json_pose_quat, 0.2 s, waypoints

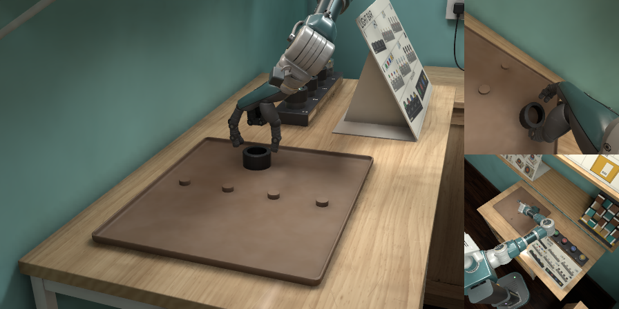R 438 -543 52, 0 0 -100, 16 -99 1, 66, tips 15 6 124, 24 88 126, 6 87 126, -10 40 66, -22 39 60. Base. Camera 1321 112 494, -71 -58 -39, -62 78 -3
{"arm": {"position": [0.438, -0.543, 0.052], "rotation": [0.002, 0.997, 0.080, 0.002], "gripper": 0.066, "thumb": [0.015, 0.006, 0.124], "index": [0.024, 0.088, 0.126], "middle": [0.006, 0.087, 0.126], "ring": [-0.010, 0.040, 0.066], "little": [-0.022, 0.039, 0.060]}, "base": [0.000, 0.000, 0.000]}

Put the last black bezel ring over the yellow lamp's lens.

{"arm": {"position": [0.439, -0.543, 0.040], "rotation": [0.002, 0.997, 0.078, 0.002], "gripper": 0.067, "index": [0.025, 0.087, 0.126], "middle": [0.007, 0.088, 0.126], "little": [-0.021, 0.039, 0.059]}, "base": [0.000, 0.000, 0.001]}
